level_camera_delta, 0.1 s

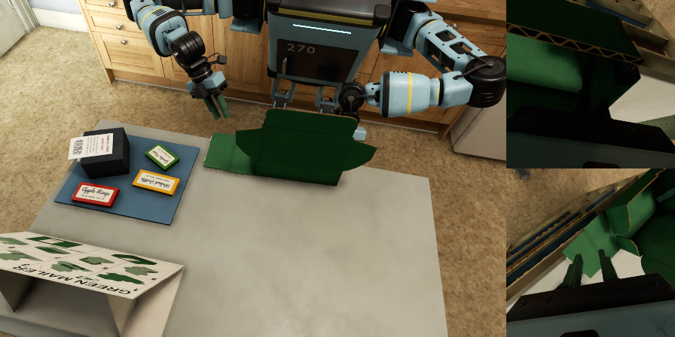R -70 732 733, 41 85 -34, 77 -52 -37, 30. L 273 797 597, -7 87 -49, 99 1 -13, 9. Base. Camera 1714, 3 81 59, 100 -3 0

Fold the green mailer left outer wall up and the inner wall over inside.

R456531530500502483500 L502505506500499500491
